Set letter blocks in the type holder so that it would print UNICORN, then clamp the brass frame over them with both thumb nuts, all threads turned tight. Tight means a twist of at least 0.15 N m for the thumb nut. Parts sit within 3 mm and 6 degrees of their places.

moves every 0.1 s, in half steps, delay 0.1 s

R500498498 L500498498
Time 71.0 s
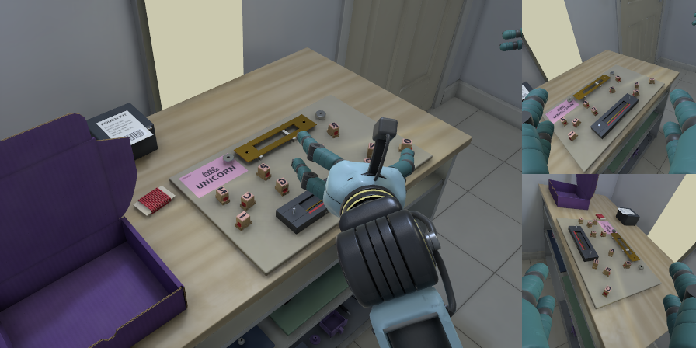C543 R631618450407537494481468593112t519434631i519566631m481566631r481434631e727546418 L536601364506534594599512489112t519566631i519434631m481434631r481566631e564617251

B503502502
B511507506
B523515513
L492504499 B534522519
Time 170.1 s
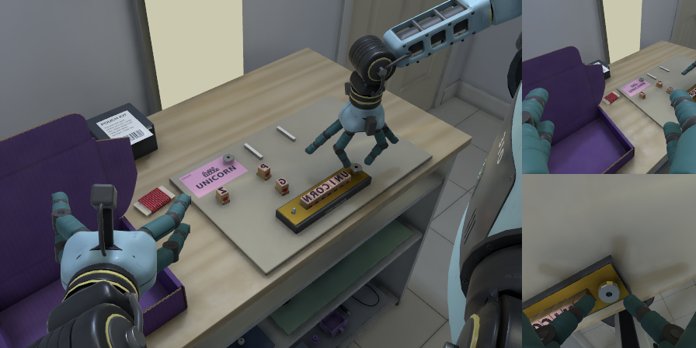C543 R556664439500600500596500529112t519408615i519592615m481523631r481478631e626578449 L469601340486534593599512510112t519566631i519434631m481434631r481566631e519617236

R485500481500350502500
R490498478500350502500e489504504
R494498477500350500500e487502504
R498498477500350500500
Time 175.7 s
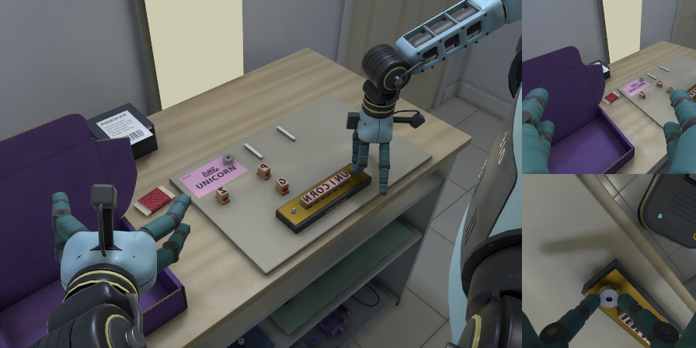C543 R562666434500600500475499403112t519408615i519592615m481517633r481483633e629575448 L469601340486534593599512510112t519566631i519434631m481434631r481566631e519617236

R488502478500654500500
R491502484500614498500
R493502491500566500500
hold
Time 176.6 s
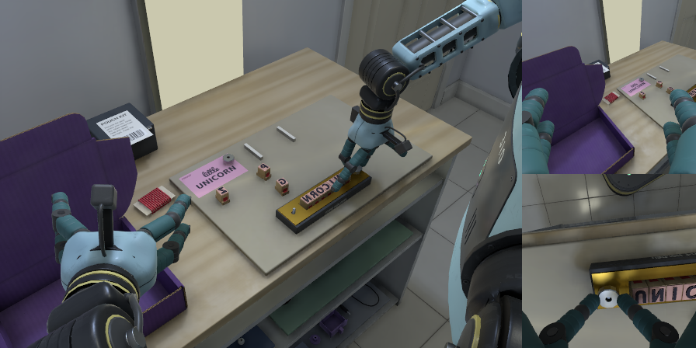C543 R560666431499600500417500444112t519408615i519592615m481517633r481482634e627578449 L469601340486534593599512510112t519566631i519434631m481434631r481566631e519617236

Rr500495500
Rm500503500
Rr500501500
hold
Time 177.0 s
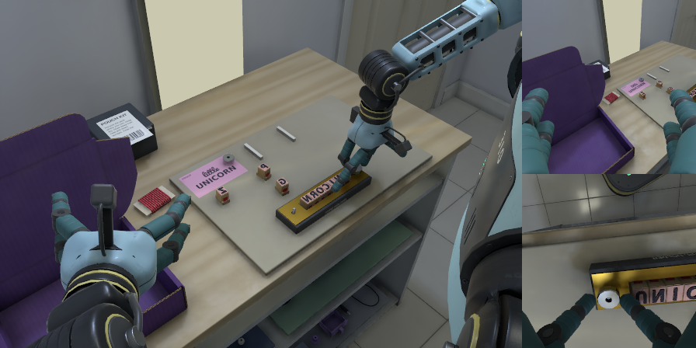C543 R560666431500600500417500444112t519408615i519592615m481519633r481478634e627578449 L469601340486534593599512510112t519566631i519434631m481434631r481566631e519617236

Rm500502501r500503500
Rm500501501
Rm500500501
Rm500500501
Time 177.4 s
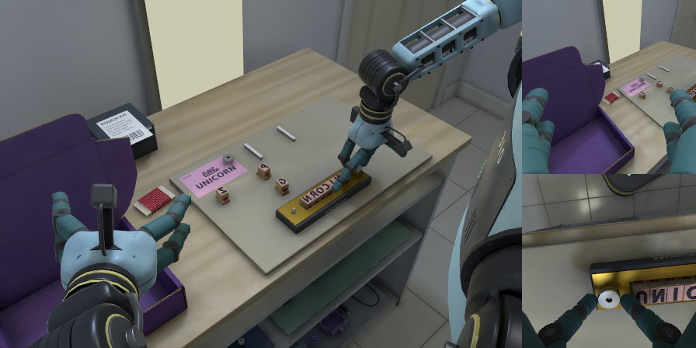C543 R560666431500600500417500444112t519408615i519592615m481519633r481480634e627578449 L469601340486534593599512510112t519566631i519434631m481434631r481566631e519617236

Rm500499501
Rr500501500
Rm500500499r500502500
Rm500501499r500503500
Rm500503500r500499500
Rm500504501r500497500
Rr500497499
Rm500503501
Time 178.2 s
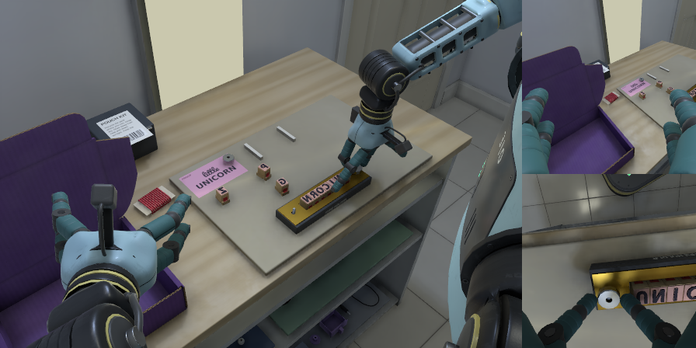C543 R560666431500600500417500444112t519408615i519592615m481520634r481479634e627578449 L469601340486534593599512510112t519566631i519434631m481434631r481566631e519617236

Rm500502501
Rm500501501r500501500
hold
hold
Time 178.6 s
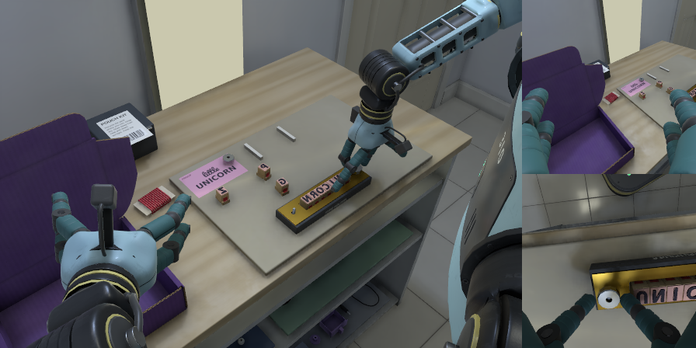C543 R560666431499600500417500444112t519408615i519592615m481519634r481478633e627578449 L469601340486534593599512510112t519566631i519434631m481434631r481566631e519617236

Rm500502501
Rm500503501
Rm500504501
Rm500504500
Rm500504500
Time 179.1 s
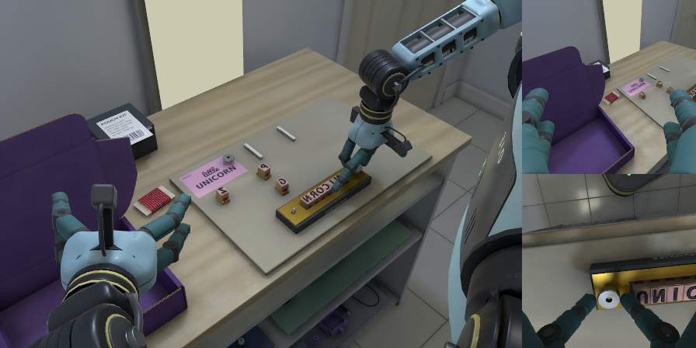C543 R560666431500600500417500444112t519408615i519592615m481520635r481479633e627578449 L469601340486534593599512510112t519566631i519434631m481434631r481566631e519617236

Rm500503499
hold
R500492498
R502486498500492498500m500503501
R508484503500454500500m500501501
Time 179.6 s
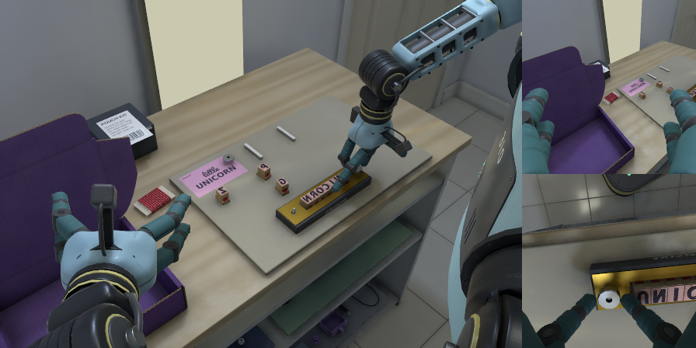C543 R560666431500600500417500444112t519408615i519592615m481521633r481479633e627577449 L469601340486534593599512510112t519566631i519434631m481434631r481566631e519617236

R510488510500410500500m500499501
R513492517500374500500m500499500r500499500
R513496520500356500500m500501499r500499499
R508498524500350500500m500503499r500498499
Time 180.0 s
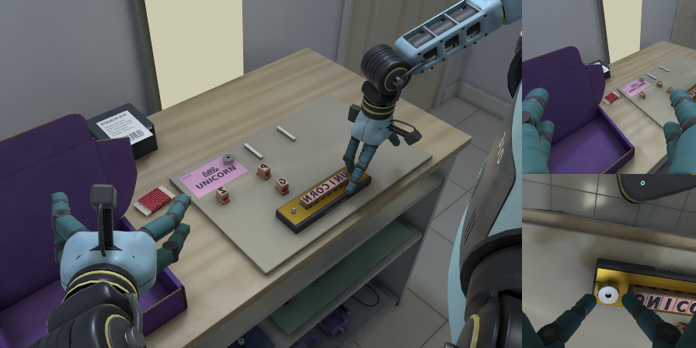C543 R561664432500600500443500417112t519408615i519592615m481521634r481479633e628575448 L469601340486534593599512510112t519566631i519434631m481434631r481566631e519617236

R504500523500350500500r500498499
R498500522500350500500m500503499r500499499
R494500521500348500500r500500499
R489498518500348500500m500501499
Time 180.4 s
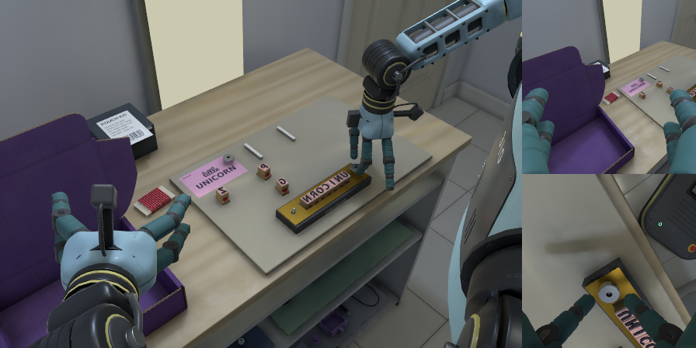C543 R562664436500600499522500402112t519408615i519592615m481524633r481477632e629574448 L469601340486534593599512510112t519566631i519434631m481434631r481566631e519617236

R485498516500348500500m500499499
R482498511500348502500
R480500509500348502500m500498499
R479500504500348502500
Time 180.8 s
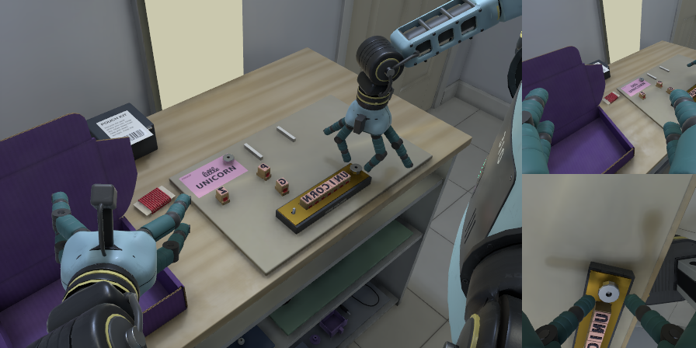C543 R560664439501600499587499451112t519408615i519592615m481524632r481477632e628576448 L469601340486534593599512510112t519566631i519434631m481434631r481566631e519617236

R478500498500350502500m500499499
R477498494502350502500
R478498488502348502500
R482498485500348502500
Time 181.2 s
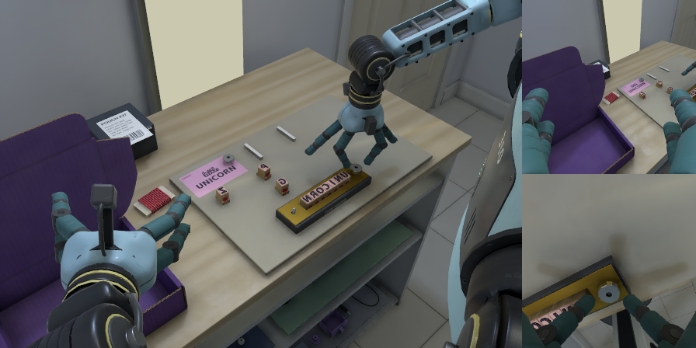C543 R556664439501600499595500531112t519408615i519592615m481522631r481477631e626579449 L469601340486534593599512510112t519566631i519434631m481434631r481566631e519617236

R485500481500348500500
R492500478500350500500
R494500477500350500500
R500498476500348502500
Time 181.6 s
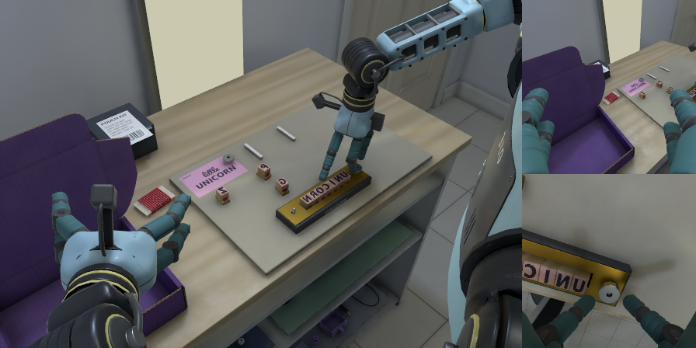C543 R553664437501600500541500591112t519408615i519592615m481522631r481477631e623582449 L469601340486534593599512510112t519566631i519434631m481434631r481566631e519617236

R504498476500348502500
R508498475500348502500
R512500478500350500500
R518500481500350500500
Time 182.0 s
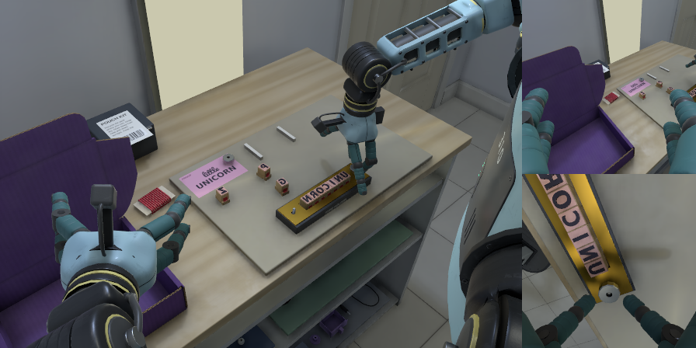C543 R553664433500600500460500591112t519408615i519592615m481522631r481477631e623582449 L469601340486534593599512510112t519566631i519434631m481434631r481566631e519617236

R521500485500350500500
R524502490498348500500
R523504494498356500500
R517508495500394500500
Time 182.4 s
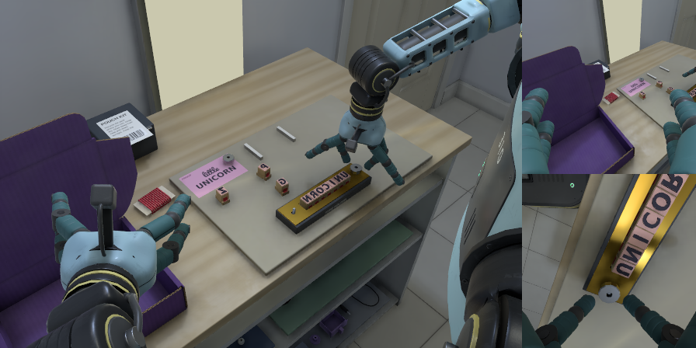C543 R556664431500600500405500532112t519408615i519592615m481522631r481477631e625581449 L469601340486534593599512510112t519566631i519434631m481434631r481566631e519617236

R511512498500440500500
hold
hold
hold
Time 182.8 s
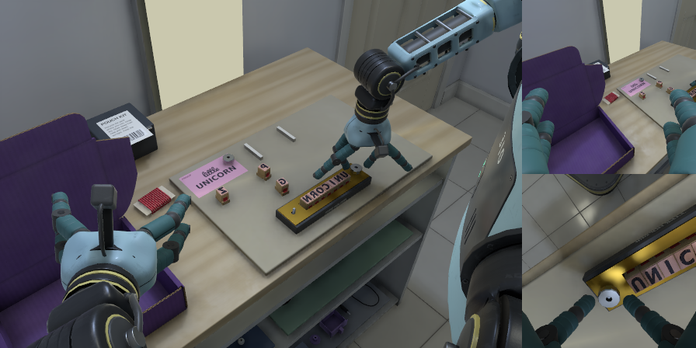C543 R558665430500600500401500486112t519408615i519592615m481522631r481477631e626580449 L469601340486534593599512510112t519566631i519434631m481434631r481566631e519617236

hold
R502500498m500497501r500505500
Rr500503501
Rm500497501r500503501
Rm500497501r500503501
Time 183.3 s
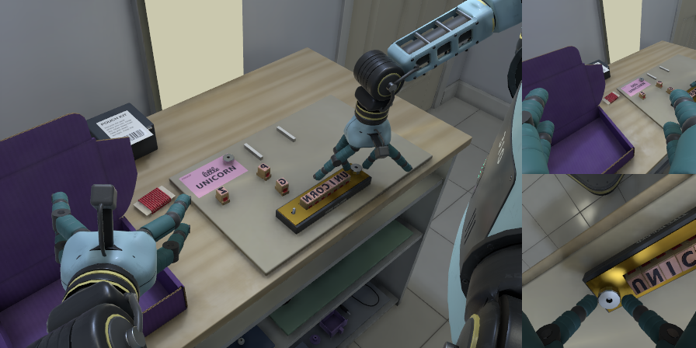C543 R558666430500600500401500486112t519408615i519592615m481520632r481480632e626580449 L469601340486534593599512510112t519566631i519434631m481434631r481566631e519617236

Rm500497501r500504500
Rm500496500r500505500
Rm500495500r500505500
hold
Rm500495499r500506499
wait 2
R492502501500548500500
R484502501500596500500
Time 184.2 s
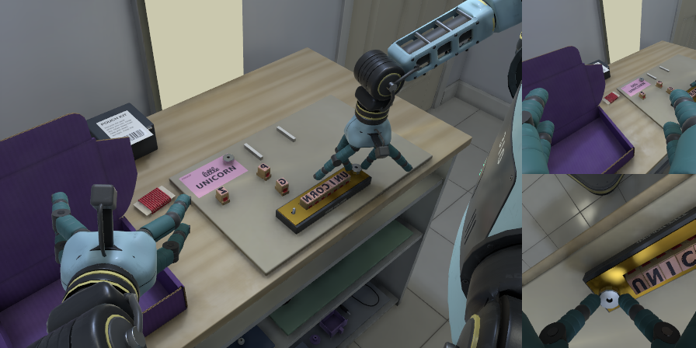C543 R558666430500600500401500487112t519408615i519592615m481517633r481483633e626580449 L469601340486534593599512510112t519566631i519434631m481434631r481566631e519617236

R479502504500634500500
R476502508500650500500e483512505
R480502513500656500500
R481502517500658500500
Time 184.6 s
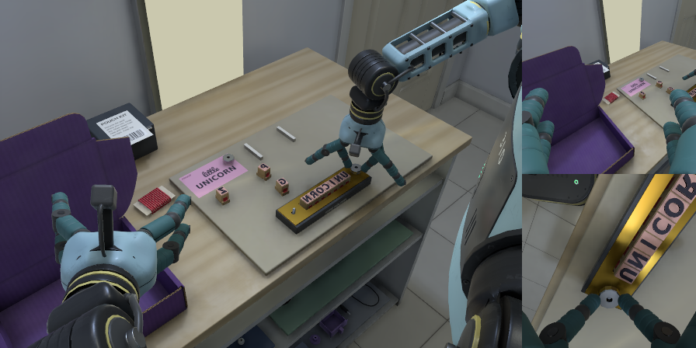C543 R555666431500600500415501553112t519408615i519592615m481517633r481483633e623583450 L469601340486534593599512510112t519566631i519434631m481434631r481566631e519617236

R486502520500658502500
R490502523500658502500
R498502524502658502500
R502502525502658500500
